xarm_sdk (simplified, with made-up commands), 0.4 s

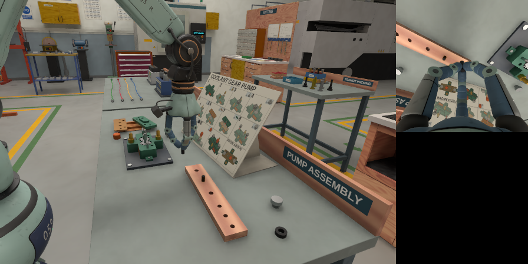R 426 34 128, 0 0 -100, 1 100 0, 4, tips 0 -8 147, 9 5 146, -9 6 146. Base. Camera 263 -536 409, 32 87 -38, 94 -33 2
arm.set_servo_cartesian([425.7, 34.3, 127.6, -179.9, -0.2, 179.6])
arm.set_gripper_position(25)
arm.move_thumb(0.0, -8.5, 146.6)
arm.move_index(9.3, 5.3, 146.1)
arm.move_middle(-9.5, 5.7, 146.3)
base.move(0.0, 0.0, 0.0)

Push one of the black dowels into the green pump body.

arm.set_servo_cartesian([393.5, 131.9, 127.8, -179.9, -0.3, 185.3])
arm.set_gripper_position(0)
arm.move_thumb(0.0, 4.6, 139.4)
arm.move_index(-6.1, -4.2, 135.8)
arm.move_middle(6.8, -4.0, 135.9)
base.move(0.1, 0.1, 0.0)
